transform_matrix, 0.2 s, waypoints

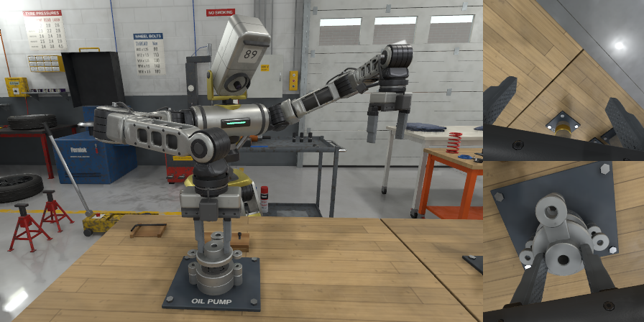R 532 -255 99, 1 0 -100, 50 86 0, 41. L 511 274 275, 0 0 -100, 0 100 0, 110. Base. Camera 986 -417 404, -86 43 -26, 45 89 -1
right matrix: -0.864 0.503 0.006 0.532 0.503 0.864 0.000 -0.255 -0.005 0.003 -1.000 0.099; gripper: 0.041
left matrix: -1.000 -0.001 -0.001 0.511 -0.001 1.000 0.000 0.274 0.001 0.000 -1.000 0.275; gripper: 0.110
base: 0.000 0.000 0.000

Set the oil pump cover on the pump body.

right matrix: -0.864 0.503 -0.003 0.532 0.503 0.864 0.003 -0.255 0.004 0.001 -1.000 0.096; gripper: 0.031
left matrix: -1.000 -0.001 0.000 0.511 -0.001 1.000 -0.001 0.274 0.000 -0.001 -1.000 0.275
